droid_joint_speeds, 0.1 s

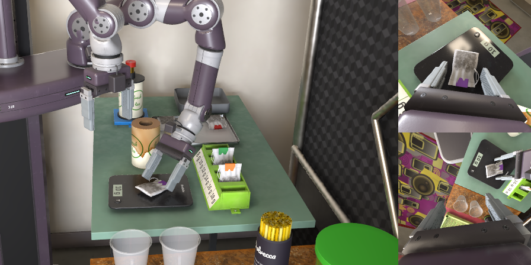R joints -37 17 17 104 1 42 37, 344 49 281, 0 0 -100, 0 100 0, 94. L joints 35 69 7 113 69 38 -12, 317 225 42, 7 -67 -74, -100 -8 -1, 78. Torso joints 753. Base. Camera 1303 -617 793, -64 64 -42, 69 72 5

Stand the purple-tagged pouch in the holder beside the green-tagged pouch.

[0.00, 0.00, 0.00, 0.00, 0.00, 0.00, 0.01, 0.00, 0.15, 0.10, -0.03, -0.12, -0.21, 0.18, 0.06, 0.17, 0.001, 0.000, 0.000, 0.00]
